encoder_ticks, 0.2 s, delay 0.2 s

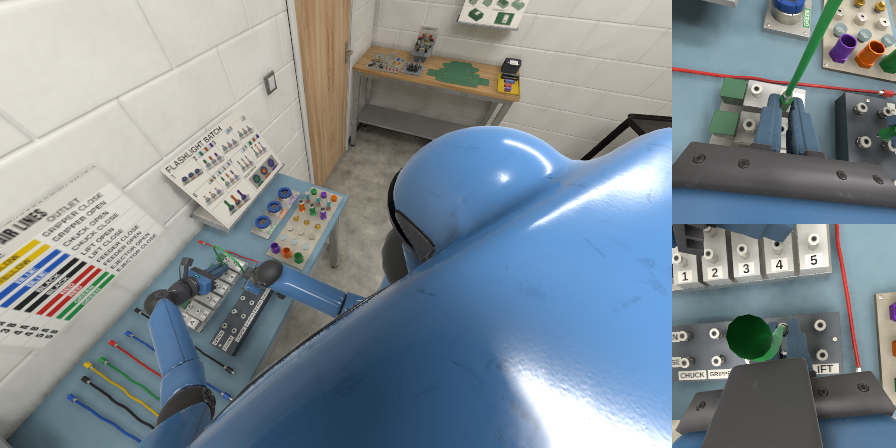R joints -22 -6 106 2 -65 -3, 492 -40 954, 52 25 -82, 42 -91 0, 11. L joints -5 21 62 52 -66 101, 615 3 949, 28 -75 -60, -94 -35 0, 12. Torso joints 818. Base. Head -46 56. Camera 80 -51 1732, 39 -40 -83, -72 -69 0
1794,1981,3254,2068,1311,2016,11,1986,2287,2757,2644,1301,3192,12,818,0,0,2048,1524,2685

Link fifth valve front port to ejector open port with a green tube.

1783,1983,3230,2060,1338,2034,0,1955,2311,2710,2642,1337,3197,0,818,0,0,2048,1524,2685
